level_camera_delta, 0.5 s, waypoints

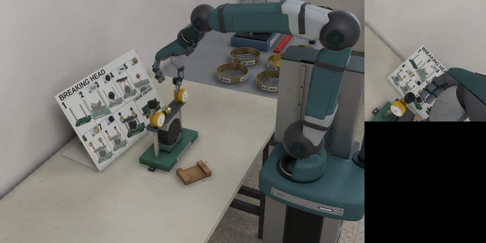R -72 666 1227, -1 100 0, -89 -1 45, 46, tips 15 16 124, 21 77 126, 4 77 126. Base. Camera 1013, -3 56 83, 100 5 0

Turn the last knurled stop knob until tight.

done
